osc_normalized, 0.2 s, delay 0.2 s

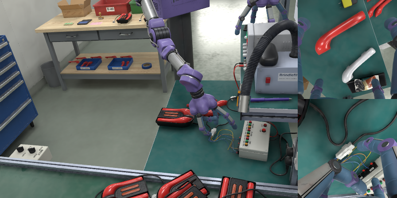R 805 -308 40, 25 22 -94, 79 52 33, 56, tips 0 35 122, 42 0 179, 0 110 179, -42 0 179. L 738 14 423, 0 0 -100, -36 -93 0, 195, tips 0 110 179, 110 0 179, 0 -110 179, -110 0 179. Camera 1725 -931 926, -80 29 -53, 41 90 -13

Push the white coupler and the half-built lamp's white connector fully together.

[0.002, 0.002, -0.031, 0.000, 0.000, 0.000, 0.43, 0.000, 0.000, 0.000, 0.000, 0.000, 0.000, 0.000, 0.000, 0.000, 0.000, 0.000, 0.000, 0.000, 0.000, 0.000, 0.000, 0.000, 0.000, -1.00, 0.000, 0.000, 0.000, 0.000, 0.000, 0.000, 0.000, 0.000, 0.000, 0.000, 0.000, 0.000]
